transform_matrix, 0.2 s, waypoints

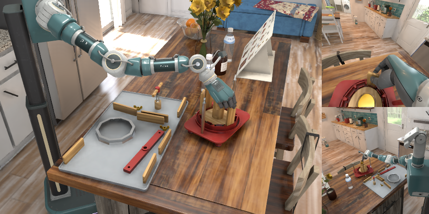R 683 -615 161, 45 7 -89, 17 -99 0, 0, tips 15 36 124, 16 56 126, 7 45 63, -10 43 56, -22 42 51. Base. Camera 79 -1581 904, 25 79 -56, 95 -31 -2
matrix: 0.877 0.168 0.451 0.683 0.151 -0.986 0.073 -0.615 0.457 0.004 -0.890 0.161; gripper: 0.000; thumb: 0.015 0.036 0.124; index: 0.016 0.056 0.126; middle: 0.007 0.045 0.063; ring: -0.010 0.043 0.056; little: -0.022 0.042 0.051
base: 0.000 0.000 0.000

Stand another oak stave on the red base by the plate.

matrix: 0.877 0.167 0.451 0.682 0.150 -0.986 0.074 -0.614 0.457 0.003 -0.890 0.160; thumb: 0.017 0.048 0.120; index: 0.018 0.046 0.121; ring: -0.011 0.043 0.056; little: -0.021 0.042 0.051
